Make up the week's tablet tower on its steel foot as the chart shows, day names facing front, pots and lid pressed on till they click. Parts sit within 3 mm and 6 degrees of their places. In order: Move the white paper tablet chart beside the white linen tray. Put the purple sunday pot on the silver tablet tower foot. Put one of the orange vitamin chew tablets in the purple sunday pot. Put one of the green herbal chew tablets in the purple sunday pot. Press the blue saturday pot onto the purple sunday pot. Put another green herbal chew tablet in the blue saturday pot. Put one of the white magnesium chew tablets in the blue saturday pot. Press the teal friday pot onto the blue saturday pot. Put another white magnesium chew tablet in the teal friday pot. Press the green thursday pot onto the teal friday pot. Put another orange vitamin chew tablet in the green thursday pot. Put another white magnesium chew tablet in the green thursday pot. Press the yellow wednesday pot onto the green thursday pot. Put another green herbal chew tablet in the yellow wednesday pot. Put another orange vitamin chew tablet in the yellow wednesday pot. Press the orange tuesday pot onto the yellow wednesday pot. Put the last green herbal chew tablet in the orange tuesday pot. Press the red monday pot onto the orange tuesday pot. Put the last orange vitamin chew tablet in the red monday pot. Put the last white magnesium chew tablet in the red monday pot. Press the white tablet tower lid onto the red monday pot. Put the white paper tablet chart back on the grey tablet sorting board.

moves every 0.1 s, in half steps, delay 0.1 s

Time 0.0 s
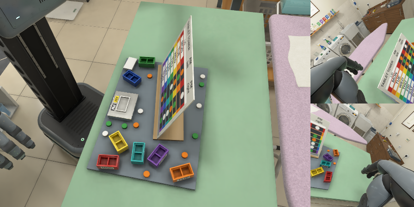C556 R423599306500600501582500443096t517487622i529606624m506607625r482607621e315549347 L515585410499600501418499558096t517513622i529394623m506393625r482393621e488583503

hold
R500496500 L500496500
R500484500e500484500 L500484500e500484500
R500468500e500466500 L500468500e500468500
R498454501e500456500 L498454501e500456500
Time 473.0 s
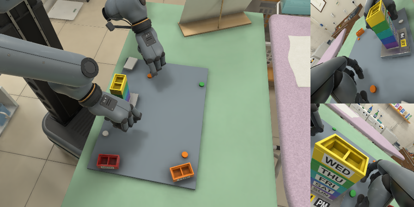C556 R467655342499600499596500471015t517524608i526569609m506544575r487540567e393540321 L488656394508600505453500588015t517476607i526432609m506456575r487459567e468616504

hold
hold
hold
R500516500496500500500
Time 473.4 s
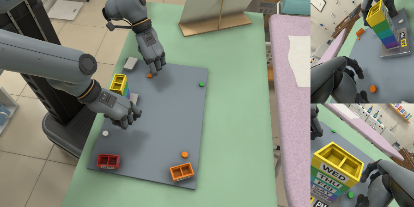C556 R467653343499600500596501471015t517524608i526569609m506544575r487540567e392538321 L489656394508600505453500588015t517476607i526432609m506456575r487459567e468616504

R500534500492500502500e523522503
R500550500491500501500e530534503
R500554500491500501500e530542503
R501544502492500502500e519536501
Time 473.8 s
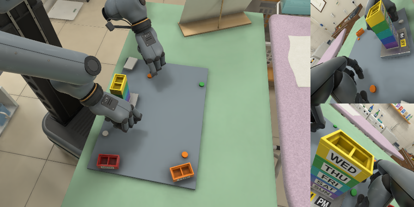C556 R467659342498600495596500471015t517524608i526569609m506544575r487540567e396542322 L488656394508600505453500588015t517476607i526432609m506456575r487459567e468616504

R498530501494500501500e515526503
R500518500e507516500
R500512500e502512499
R498510501e499508498
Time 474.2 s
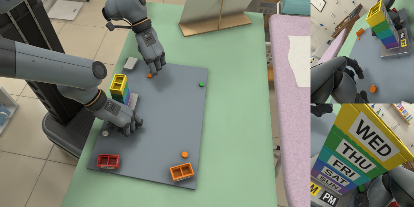C556 R467666342498600491596500471015t517524608i526568609m506544575r487540567e400548322 L488656394508600505453500588015t517476607i526432609m506456575r487459567e468616504

Re503506501
hold
hold
R497494499506500499500
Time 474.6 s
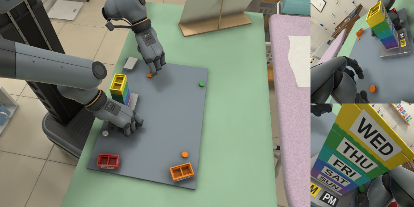C556 R467666342498600491596499471014t517525607i526568608m506544575r487540567e399548322 L488656394508600505453500588015t517476607i526432609m506456575r487459567e468616504

R497476499511500498500
R501452497512500497500
R499436498511500498500
R498444501507500500500
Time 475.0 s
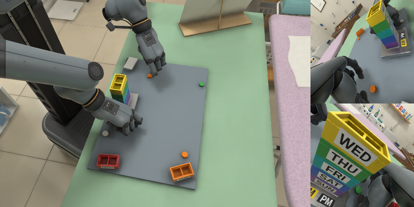C556 R467661342499600497596500471015t517524608i526568609m506544575r487540567e396544321 L489656394508600505453500588015t517476607i526432609m506456575r487459567e468616504

R501462502
R502482499
R500496500500500500500
hold
